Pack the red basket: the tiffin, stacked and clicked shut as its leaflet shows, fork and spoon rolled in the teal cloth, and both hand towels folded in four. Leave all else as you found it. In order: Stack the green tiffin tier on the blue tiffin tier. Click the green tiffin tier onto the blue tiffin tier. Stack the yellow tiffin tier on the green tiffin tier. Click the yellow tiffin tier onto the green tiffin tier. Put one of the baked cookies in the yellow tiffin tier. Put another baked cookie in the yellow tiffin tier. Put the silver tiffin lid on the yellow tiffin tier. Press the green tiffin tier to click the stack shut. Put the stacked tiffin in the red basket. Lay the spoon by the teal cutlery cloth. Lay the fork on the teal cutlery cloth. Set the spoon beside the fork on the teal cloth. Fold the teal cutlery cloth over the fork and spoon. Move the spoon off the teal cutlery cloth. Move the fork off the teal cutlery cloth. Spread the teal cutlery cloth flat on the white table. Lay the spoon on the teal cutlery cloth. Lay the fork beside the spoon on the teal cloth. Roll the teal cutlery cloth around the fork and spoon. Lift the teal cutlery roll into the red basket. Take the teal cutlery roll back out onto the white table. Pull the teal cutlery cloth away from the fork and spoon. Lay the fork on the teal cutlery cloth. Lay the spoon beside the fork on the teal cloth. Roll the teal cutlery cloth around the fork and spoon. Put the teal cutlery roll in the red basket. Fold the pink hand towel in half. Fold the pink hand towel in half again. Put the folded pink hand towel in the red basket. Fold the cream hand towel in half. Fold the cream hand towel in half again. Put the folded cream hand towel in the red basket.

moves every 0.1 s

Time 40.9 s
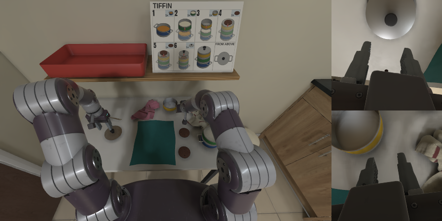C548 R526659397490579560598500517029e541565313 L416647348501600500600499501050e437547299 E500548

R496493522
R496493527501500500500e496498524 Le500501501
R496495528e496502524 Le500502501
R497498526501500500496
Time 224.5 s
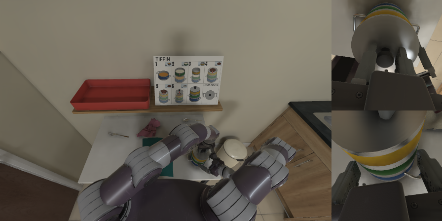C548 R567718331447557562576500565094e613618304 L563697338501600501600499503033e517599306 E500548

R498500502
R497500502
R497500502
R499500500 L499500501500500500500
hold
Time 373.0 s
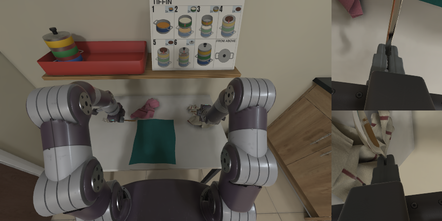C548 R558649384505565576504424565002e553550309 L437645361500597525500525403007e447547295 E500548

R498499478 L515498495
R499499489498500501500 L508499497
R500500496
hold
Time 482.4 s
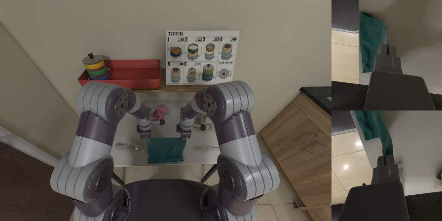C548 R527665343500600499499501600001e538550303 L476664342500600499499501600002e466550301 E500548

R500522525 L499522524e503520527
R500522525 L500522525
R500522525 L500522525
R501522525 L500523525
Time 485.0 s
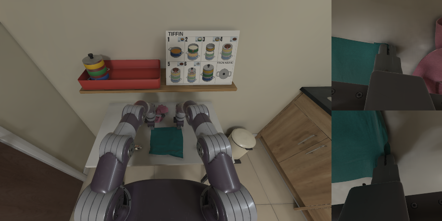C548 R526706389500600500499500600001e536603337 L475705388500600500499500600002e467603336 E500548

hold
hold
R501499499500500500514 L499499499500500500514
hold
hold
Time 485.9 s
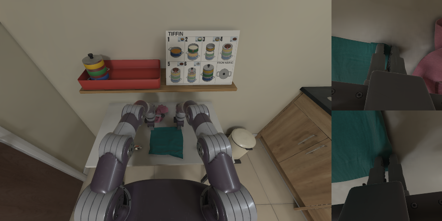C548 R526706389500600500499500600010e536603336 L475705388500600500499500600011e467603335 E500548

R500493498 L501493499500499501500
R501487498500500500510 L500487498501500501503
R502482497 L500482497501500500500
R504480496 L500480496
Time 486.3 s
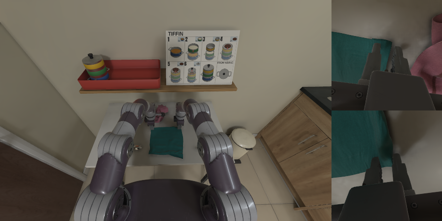C548 R526702388500600500499500600020e536599336 L475701387499600501498499600021e467598334 E500548

R512483489 L501482490
R522487483500500500503 L502485484499500500503
R532490475 L503487476
R539491470 L504488470
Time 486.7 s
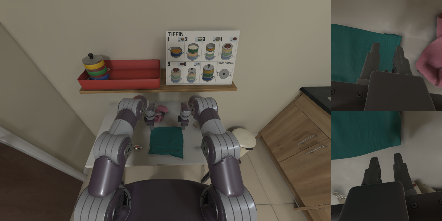C548 R535696382500600500499500600023e541589333 L476694381500600500498500600024e467589332 E500548

R543492466 L504490466
R544494465 L503493465500500500500
R541497466 L503496466
R537499469499500500503 L503498467499500500503
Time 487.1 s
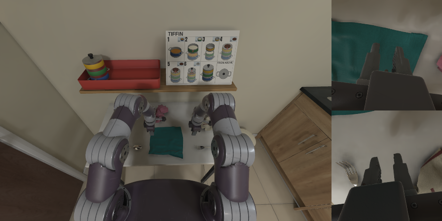C548 R550694370500600501499499600023e552579329 L477692370500600501498499600024e469579326 E500548

R534501470 L502499466
R533504470 L502500466500500500500
R532507469 L502501464
R531509469 L502502463
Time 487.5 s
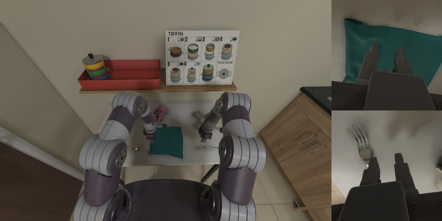C548 R567696356499600500499500600026e562576325 L478692354500600501498499600027e471574321 E500548

R526508474 L501502468
R520507479 L501503475
R511504488 L500502485
hold
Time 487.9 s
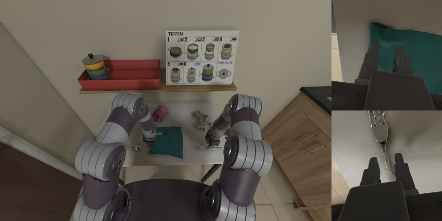C548 R576699348499600500499500600026e568577323 L479693343499600501498499600027e472572319 E500548

hold
hold
hold
R500499499 L491499500
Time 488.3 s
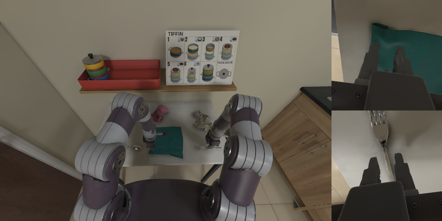C548 R576699348500600500499500600026e569577323 L479693343500600500498500600027e472572318 E500548

R501500499 L480499500
R501501499 L468499501
R500502499500500499497 L461499503
R500502499 L458499503499500500500
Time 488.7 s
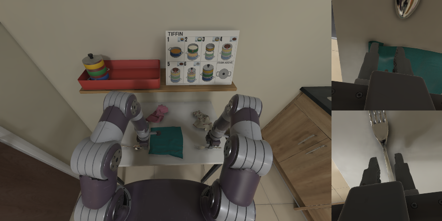C548 R576700348500600500499500600023e569578323 L467693344500600501498499600027e464571320 E500548

R501502499 L457499502
R501502499501500500500 L457500503500501500500
R500502499 L457500503
R500502498 L456502503
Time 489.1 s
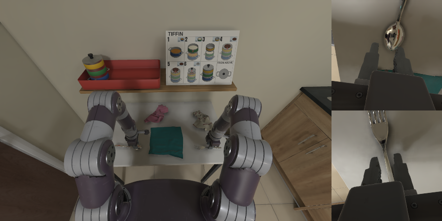C548 R577701348501600500499500600023e569579323 L450693345501600500499500600027e451571320 E500548

R500503499 L455504504
R500503499 L457505504
R500504500 L462506503
R500505499 L472508501
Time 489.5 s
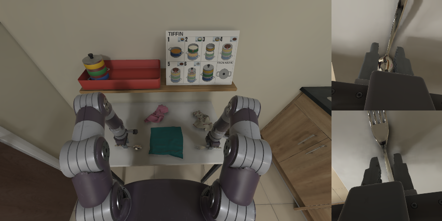C548 R577702348501600500499500600023e570580324 L432695347501600500499500600027e439575321 E500548

R500505499 L482509501
R501504499 L491509500
R501504499 L497508499
R500502499
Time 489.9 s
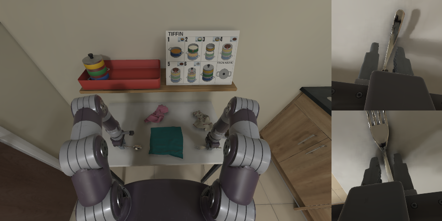C548 R577705348501600500499500600023e570582325 L427699347500600500499500600027e435578322 E500548

L500501499
hold
hold
R500500499 L501501501500499500500
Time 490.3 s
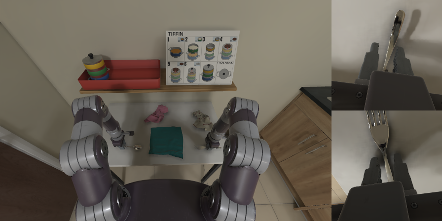C548 R577705348501600500499500600023e570582325 L427700347500600500499500600027e435579322 E500548

L501503502
R500501499500499501500 L501506503
L501507502500499500500
R500501499 L501507501
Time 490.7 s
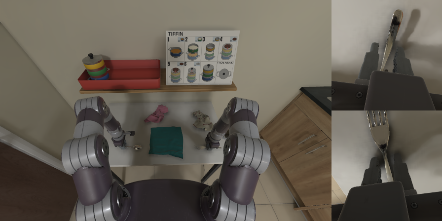C548 R577706348500600500498500600023e570583325 L428703348500600499497501600027e435581323 E500548

L501506500
L500504499
R500500499 L500503499
hold
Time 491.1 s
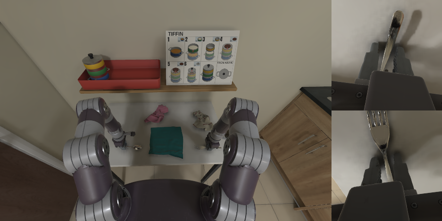C548 R577706348500600500498500600023e571583325 L428705349500600499497501600027e435583324 E500548

hold
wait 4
R500500499 L500500499
hold
L500500499
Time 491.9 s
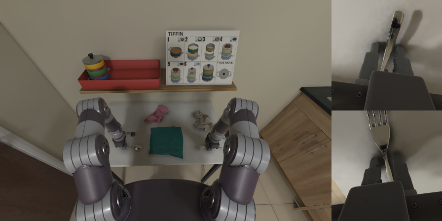C548 R577706348500600500498500600023e571583325 L428705349500600500497500600027e435584324 E500548

R500500500 L500500499
hold
R499500499 L500500500
R500500499500500500476 L500500500501500500473
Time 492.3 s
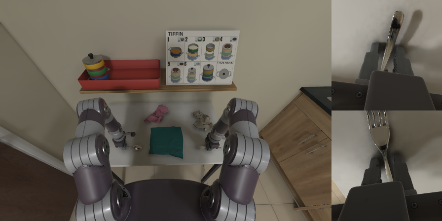C548 R577707348500600500498500600023e570584325 L428705349500600500497500600025e435584324 E500548

R500500499 L500500499
hold
hold
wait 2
L500500499
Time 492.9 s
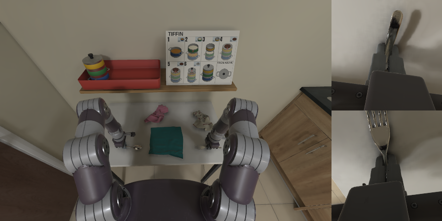C548 R577707348500600500498500600006e571584325 L428706349500600500497500600009e435584324 E500548

hold
hold
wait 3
R499497499 L500499500
R498494500500501500500 L500498500
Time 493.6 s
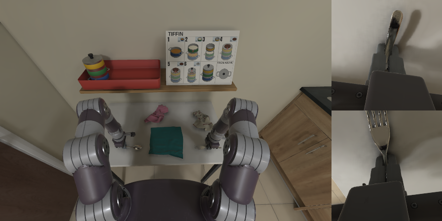C548 R577706348500600500498500600006e570583325 L428706349500600500497500600009e435584324 E500548

R497490501 L500496500500501500500
R494488501 L500494499
R488490502 L501494499499501500500
R482492504 L502494500
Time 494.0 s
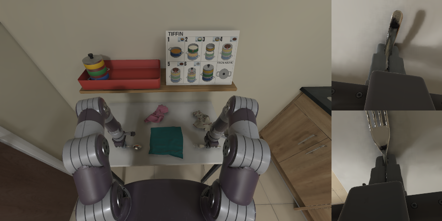C548 R574703349500600500499500600006e568580325 L428704349500600500498500600009e435583324 E500548

R473494506 L503494501
R465495507 L504494501
R458496508 L504494501
R455496508 L505494502
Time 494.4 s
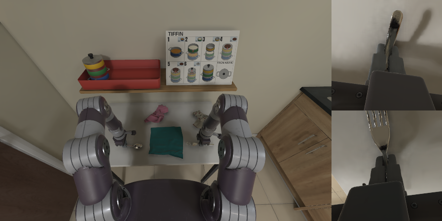C548 R563701351500600500499500600006e558579326 L429702349500600499498501600009e437581324 E500548

R454497508 L505495502
R456498507 L506496502
R457499507 L506496502
R458500507 L506495502
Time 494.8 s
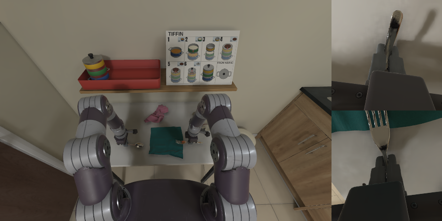C548 R544700354501600500499500600006e544579327 L432700350500600499498501600009e439580324 E500548

R457500506 L507496502
R456500506 L508496502
R458501506 L508497502
R460502505 L507497502
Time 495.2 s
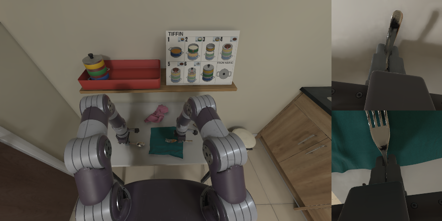C548 R524701357501600500499500600006e532581326 L435699352500600499498501600009e441579324 E500548

R465502504 L507497503
R470502503 L506497502
R476504503 L505497501
R480507502 L505498501
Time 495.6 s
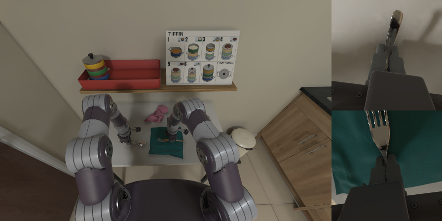C548 R512702358500600500499500600006e524585326 L437698353500600499498501600009e443578324 E500548

R487509501 L504498501
R493508500 L503499501
R498506500 L503499500
R500504499500500500515
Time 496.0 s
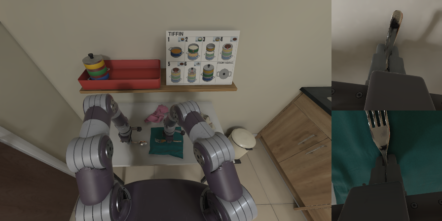C548 R507706359500600500499500600006e521589326 L439698354500600499498501600009e444578324 E500548

hold
hold
hold
hold
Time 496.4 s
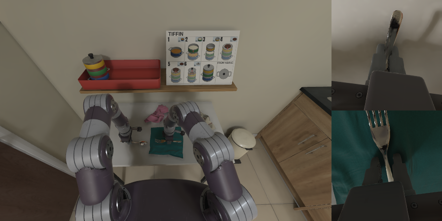C548 R507706359500600500499500600021e521589326 L439698353500600499498501600009e444579324 E500548

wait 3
R501500500 L501498499
R502500499
R502500499
L501499500
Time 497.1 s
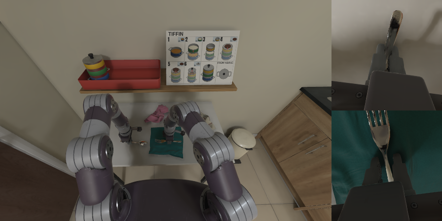C548 R507706359500600500499500600021e521589327 L439698353500600499498501600009e444578324 E500548

hold
hold
R501499499 L501499499
R501499499500500500490
R500499499500500500490
